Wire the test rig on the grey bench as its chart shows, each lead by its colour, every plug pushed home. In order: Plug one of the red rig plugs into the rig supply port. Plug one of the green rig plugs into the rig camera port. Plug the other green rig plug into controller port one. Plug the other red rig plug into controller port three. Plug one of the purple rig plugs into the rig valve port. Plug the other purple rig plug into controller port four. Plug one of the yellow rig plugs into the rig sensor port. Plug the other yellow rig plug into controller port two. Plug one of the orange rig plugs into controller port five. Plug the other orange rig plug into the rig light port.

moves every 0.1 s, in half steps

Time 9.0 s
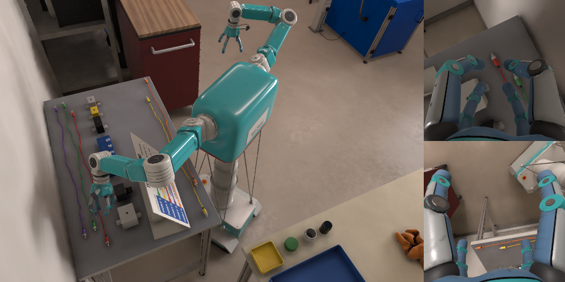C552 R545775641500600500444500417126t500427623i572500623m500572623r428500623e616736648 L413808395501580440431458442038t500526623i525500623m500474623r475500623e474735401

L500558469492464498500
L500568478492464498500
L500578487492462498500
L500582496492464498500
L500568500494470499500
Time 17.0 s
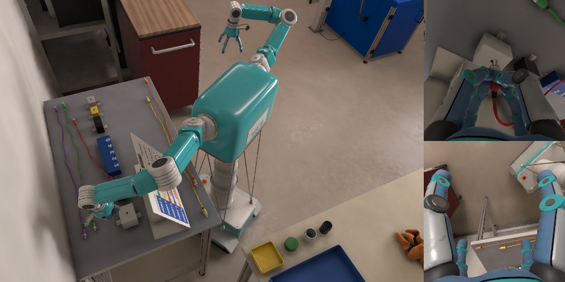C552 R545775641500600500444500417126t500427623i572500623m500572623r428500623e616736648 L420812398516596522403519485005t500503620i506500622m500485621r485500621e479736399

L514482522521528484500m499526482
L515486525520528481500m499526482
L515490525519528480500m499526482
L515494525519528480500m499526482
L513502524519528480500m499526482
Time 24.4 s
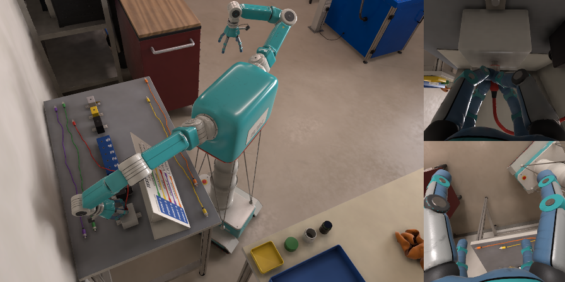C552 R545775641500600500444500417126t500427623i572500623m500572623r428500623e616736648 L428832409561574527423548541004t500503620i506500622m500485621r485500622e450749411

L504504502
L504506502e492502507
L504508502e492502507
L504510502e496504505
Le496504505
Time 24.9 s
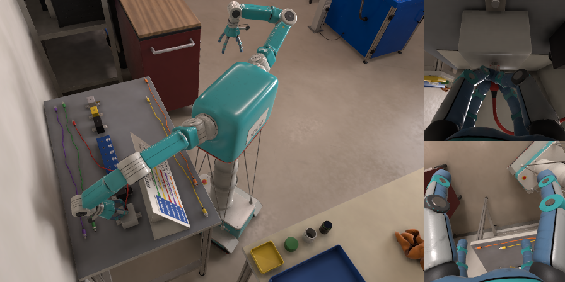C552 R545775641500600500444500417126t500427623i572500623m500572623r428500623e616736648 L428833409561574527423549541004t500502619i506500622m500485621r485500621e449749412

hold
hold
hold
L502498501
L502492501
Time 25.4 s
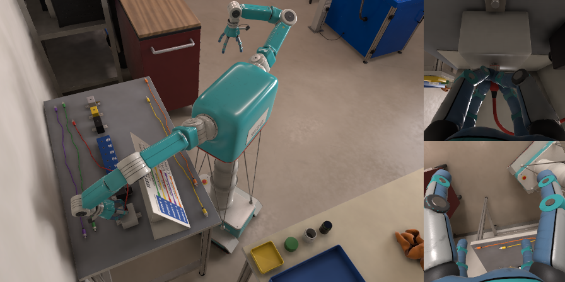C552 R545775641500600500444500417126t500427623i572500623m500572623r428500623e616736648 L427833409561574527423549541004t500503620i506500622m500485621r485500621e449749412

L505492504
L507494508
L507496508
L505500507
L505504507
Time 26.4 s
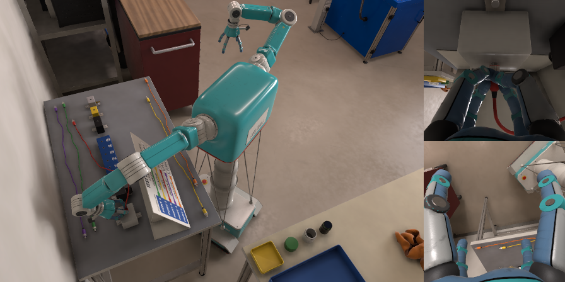C552 R545775641500600500444500417126t500427623i572500623m500572623r428500623e616736648 L428833409561574527423549541004t500502619i506500622m500485621r485500622e449749412

hold
L503500504
L502492501
L506492501
L509494500
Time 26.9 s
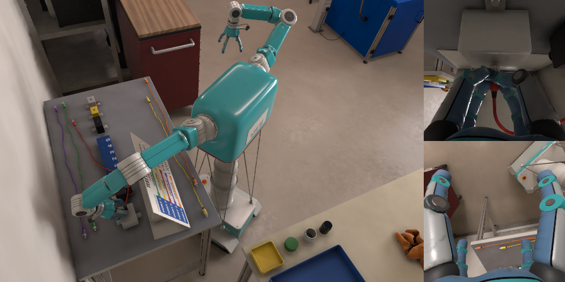C552 R545775641500600500444500417126t500427623i572500623m500572623r428500623e616736648 L428833409561574527423548541004t500502619i506500622m500485621r485500622e450749411

L509496500
L508500502
L508504502
L508506502
L508510502
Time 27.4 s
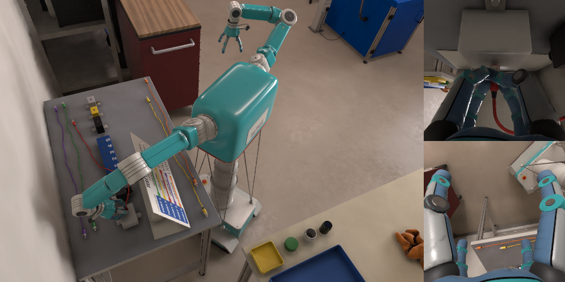C552 R545775641500600500444500417126t500427623i572500623m500572623r428500623e616736648 L428833409561575528422548541004t500502619i506500622m500485621r485500622e450749411

L508510502
hold
hold
L504500500
L502492501
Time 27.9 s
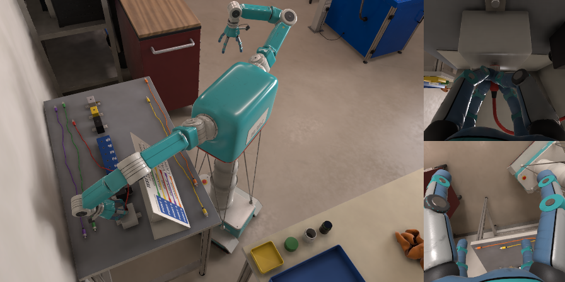C552 R545775641500600500444500417126t500427623i572500623m500572623r428500623e616736648 L428833409561574527423548541004t500502619i506500622m500485621r485500622e449749412

L509492504
L516492508
L516496508
L514500507r536500468
L513504506
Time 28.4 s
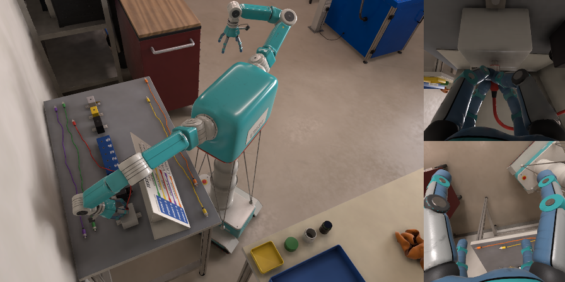C552 R545775641500600500444500417126t500427623i572500623m500572623r428500623e616736648 L428832409560575527422548540004t500502619i506500622m500485621r485500622e451748410

L513508506
L513510506
L513512506
hold
hold
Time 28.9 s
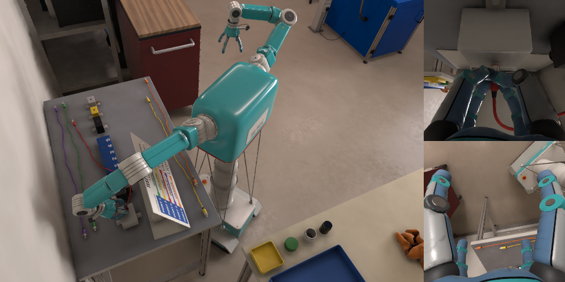C552 R545775641500600500444500417126t500427623i572500623m500572623r428500623e616736648 L428833409560575527422548540004t500502619i506500622m500485621r485500622e450748411

L507502503
L502494501
L498492499
L498492499
L498498499t500479482i465500465m500533472r534500471
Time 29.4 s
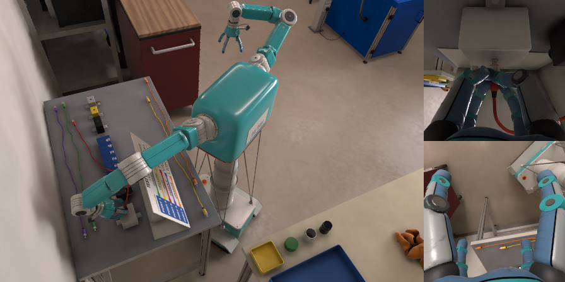C552 R545775641500600500444500417126t500427623i572500623m500572623r428500623e616736648 L428832409561574527423549541004t500502619i506500622m500485621r485500622e450749411

L500504500t500484488i471500475m500527481r527500480
L500506500t500485489i471500476r527500481
L501508498t500483487i470500473m500528479r528500479
L501508498t500481484i467500468m500531475r532500474
L500508500t500478482i464500464m500534471r534500471
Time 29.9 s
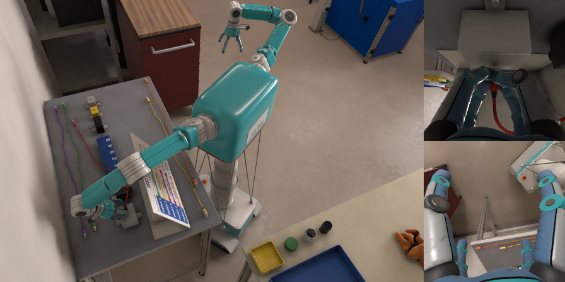C552 R545775641500600500444500417126t500427623i572500623m500572623r428500623e616736648 L427833409562574528423549541004t500502619i506500622m500485621r485500622e449750412

Lt500477480i463500461m500535469r536500468
hold
hold
L500508500
L500512500
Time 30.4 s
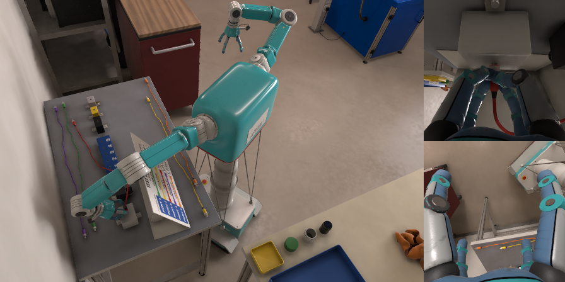C552 R545775641500600500444500417126t500427623i572500623m500572623r428500623e616736648 L427833409562574528423549541004t500502619i506500622m500485621r485500622e449750412

L500514500
L502518501t500478480
L502518501
L502516501
hold
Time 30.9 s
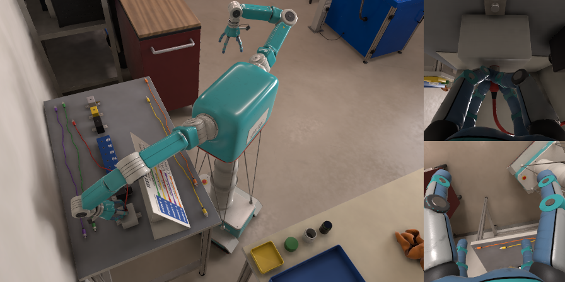C552 R546775641499600500444500417126t500427623i572500623m500572623r428500623e616736648 L427834409562573528423549541004t500502619i506500622m500485621r485500621e448751413

L502514501
L502510501
L502504501
hold
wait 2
L502502501500500500500t500482486i469500473m500529478r529500478
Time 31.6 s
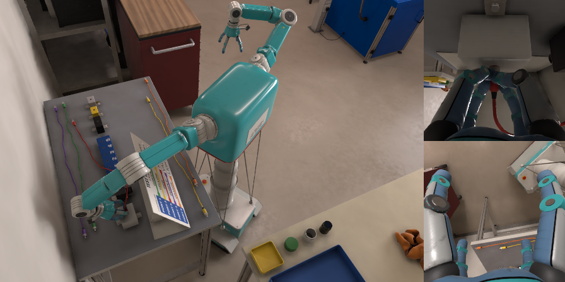C552 R545775641500600500444500417126t500427623i572500623m500572623r428500623e616736648 L427834409562574528423549541004t500502619i506500622m500485621r485500621e448751412

L502500501t500494496i488500493m500511495r511500495
Lt500501500i501500500m500499500r499500500
L502500501500502500500t500502500i502500500m500498500r498500500
Lt500503500i502500499m500497500r497500500
L500496500t500504500i502500499m500497500r497500500
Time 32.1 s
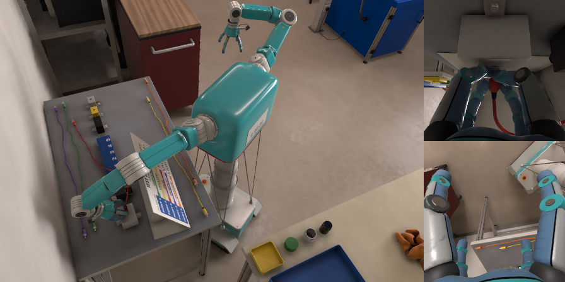C552 R545775641500600500444500417126t500427623i572500623m500572623r428500623e616736648 L427834409562573527424549542011t500506620i510500623m500482622r482500622e448751413

L489480495t500516502i515500500m500486501r487500501
L475458488t500517502i515500500m500483501r484500500
L469430485500498500500t500514502m500488501r490500501
L473408487498496504500t500508501m500498500r499500500
L485398490495488511500t500504501m500505500r505500500
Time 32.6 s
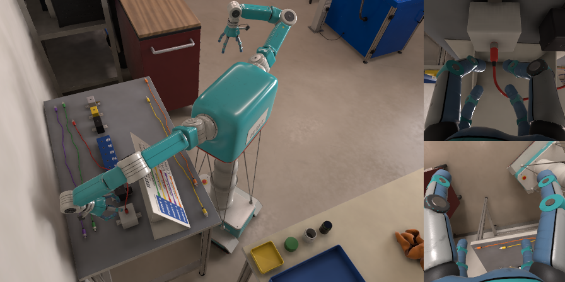C552 R545775641500600500444500417126t500427623i572500623m500572623r428500623e616736648 L421818406560575528422548540043t500524623i524500623m500468623r470500623e450748412

L496398494491478518500m500507500r505500500
L500412496488474521500
L495430496487472523500i501500500
L491448496486472520500
L488462497484474519500
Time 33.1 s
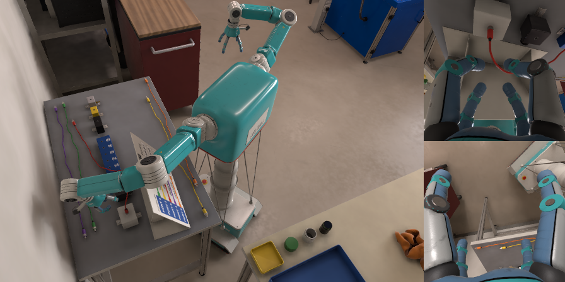C552 R545775641500600500444500417126t500427623i572500623m500572623r428500623e616736648 L419800405537588530407535513038t500526623i526500623m500474623r474500623e467739402

L488472497484474519500
L487480498484474519500e539500483
L486490497482474518500
L483498498481474517500
L483502498480472515500
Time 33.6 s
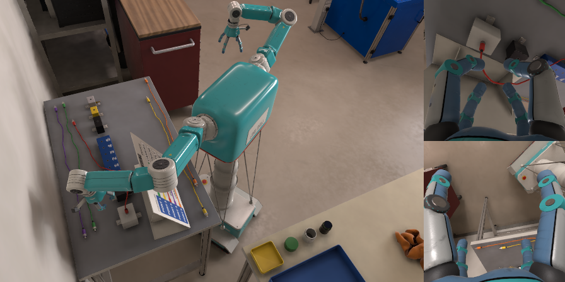C552 R545775641500600500444500417126t500427623i572500623m500572623r428500623e616736648 L415797404515597520403519485038t500526623i526500623m500475623r474500623e477738399

L483506498480472515500
L481512498480474515500
L481516498479474512500
L480518499477474511500
L478522500477474511500
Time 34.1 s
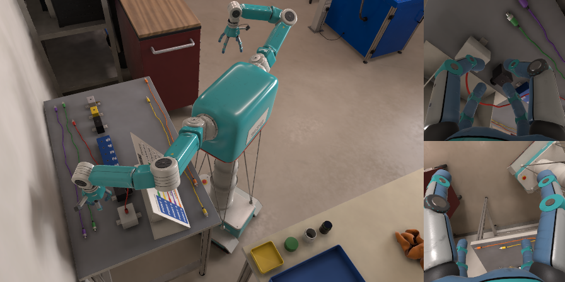C552 R545775641500600500444500417126t500427623i572500623m500572623r428500623e616736648 L409802403501600502409502459038t500526623i526500623m500475623r474500623e479736399

L478524500476474508500
L479524501477474507500
L479526501477474507500
L479528501475472506500
L479528501474472503500
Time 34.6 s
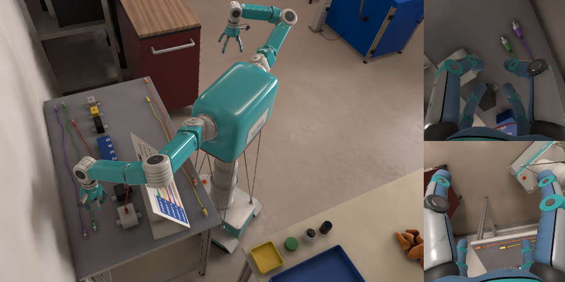C552 R545775641500600500444500417126t500427623i572500623m500572623r428500623e616736648 L403809403498598479422485439038t500526623i526500623m500475623r474500623e473736401

L479530501474474503500
L479532501475474501500
L479534501476472499500
L479534501474472499500
L479536503474474499500
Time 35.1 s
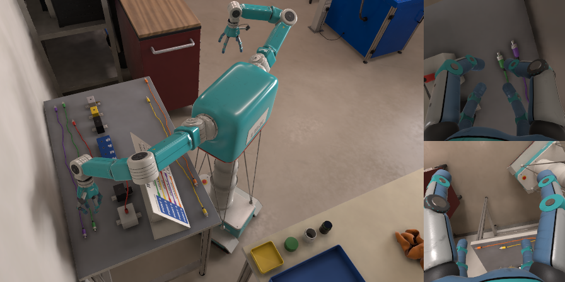C552 R545775641500600500444500417126t500427623i572500623m500572623r428500623e616736648 L397818403506590457439470427038t500526623i526500623m500475623r474500623e459740407

L479538503473474496500
L479540501474474494500
L479542501477474493500
L479542501478474491500
L484534501481478493500e448538552
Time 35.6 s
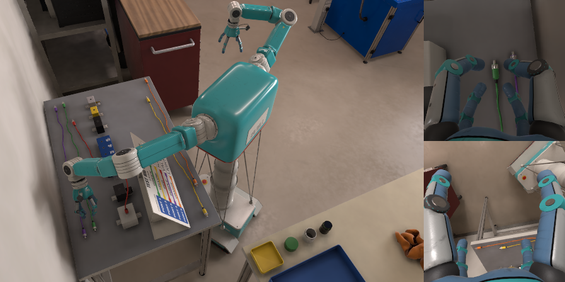C552 R545775641500600500444500417126t500427623i572500623m500572623r428500623e616736648 L392829403524578442454456423038t500526623i526500623m500475623r474500623e442751419

L490524502487484496500e463530540
L495510502492492498500
hold
hold
hold
L504518491
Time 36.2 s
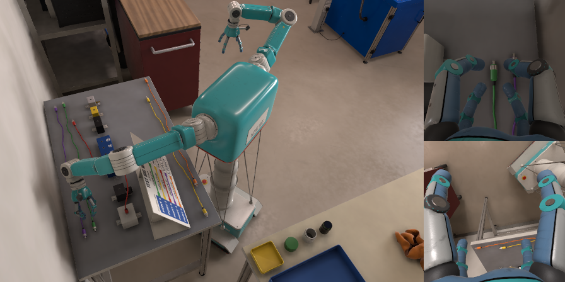C552 R545775641500600500444500417126t500427623i572500623m500572623r428500623e616736648 L391831403528574439458453423038t500526623i526500623m500475623r474500623e437756424

L508540484502500501500
L511556481
L510562485
L507550490
L504532497
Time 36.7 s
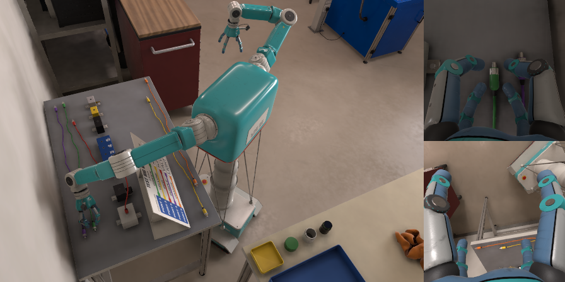C552 R545775641500600500444500417126t500427623i572500623m500572623r428500623e616736648 L393845399528574440458453422038t500526623i526500623m500475623r474500623e436763425

L501514498
L500502500
hold
hold
L500506500500498500500t500496500i497500500m500503500r503500500
